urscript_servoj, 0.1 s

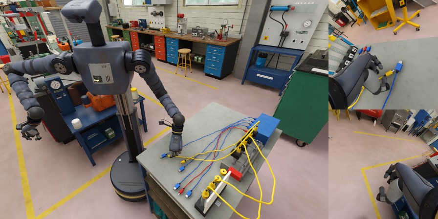R joints -10 87 -38 126 29 -81 152, 291 -481 121, 11 3 -99, -4 -100 -4, 17, tips 17 25 106, 17 69 108, 6 43 74, -10 40 66, -21 40 59. L joints -29 13 30 111 45 -65 -29, 303 392 35, -8 -9 -99, -99 9 8, 13, tips 17 -27 106, 17 -67 108, 6 -43 75, -10 -40 66, -21 -39 59. Torso joints 895. Base. Camera 901 412 807, -81 -7 -59, -6 100 -4
servoj([-0.1664, 1.5270, -0.6689, 2.1929, 0.5090, -1.4110, 2.6611]) # right
rq_move(211) # right
set_thumb([0.017, 0.025, 0.106]) # right
set_index([0.017, 0.069, 0.108]) # right
set_middle([0.006, 0.043, 0.074]) # right
set_ring([-0.010, 0.040, 0.066]) # right
set_little([-0.021, 0.040, 0.059]) # right
servoj([-0.4994, 0.2317, 0.5303, 1.9429, 0.7875, -1.1304, -0.5129]) # left
rq_move(219) # left
set_thumb([0.017, -0.027, 0.106]) # left
set_index([0.017, -0.067, 0.108]) # left
set_middle([0.006, -0.043, 0.075]) # left
set_ring([-0.010, -0.040, 0.066]) # left
set_little([-0.021, -0.039, 0.059]) # left
set_torso([0.895])
set_base([0.000, 0.000, 0.0000])

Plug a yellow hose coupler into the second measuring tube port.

servoj([-0.1666, 1.5277, -0.6690, 2.1922, 0.5093, -1.4096, 2.6612]) # right
set_index([0.017, 0.070, 0.108]) # right
set_middle([0.006, 0.044, 0.074]) # right
set_little([-0.021, 0.039, 0.059]) # right
servoj([-0.4993, 0.2217, 0.5284, 1.9256, 0.7890, -1.1018, -0.5270]) # left
rq_move(221) # left
set_middle([0.006, -0.043, 0.074]) # left
set_little([-0.021, -0.039, 0.058]) # left
set_base([0.000, 0.000, 0.0002])
